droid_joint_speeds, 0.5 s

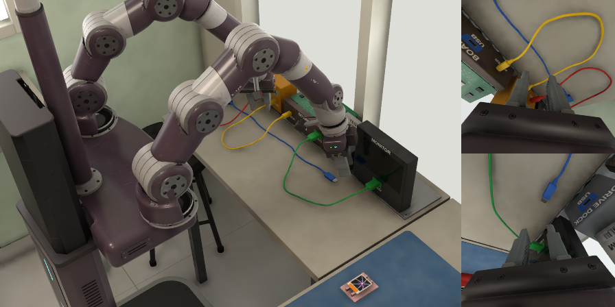R joints 6 37 7 100 -22 27 62, 515 -273 883, 16 -18 -97, 76 65 0, 33. L joints -20 29 25 85 -15 35 78, 501 61 884, 16 9 -98, -72 69 -5, 33. Torso joints 661. Base. Camera -346 -1136 2051, 39 63 -68, 81 -58 -7

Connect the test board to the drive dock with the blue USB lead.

[-0.14, 0.05, 0.01, -0.11, 0.03, 0.24, 0.77, 0.65, 0.09, -0.05, 0.05, 0.02, -0.06, 0.06, 0.67, 0.65, 0.000, 0.000, 0.000, 0.000]
